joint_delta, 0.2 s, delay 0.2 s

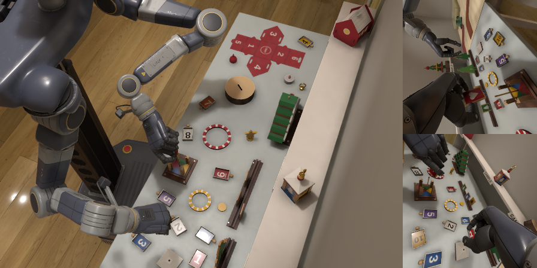R joints 107 33 -65 116 67 -100 -43, 329 -360 155, 0 0 -100, 84 54 0, 7, tips 15 31 124, 15 62 125, 6 44 75, -10 40 66, -22 39 59. L joints -7 74 -108 115 11 -84 37, 332 -126 163, 71 11 -70, -15 99 1, 18, tips 17 -26 106, 16 -73 108, 6 -44 68, -10 -41 61, -21 -40 55. Torso joints 594. Base. Camera 566 -665 1208, -14 49 -86, 98 21 -4

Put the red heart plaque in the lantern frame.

R499501501500501500501501t500500500i499500500m500500500l500500500 L597539320591270643494498t500498499i500502500m500500500r500500499l500500500
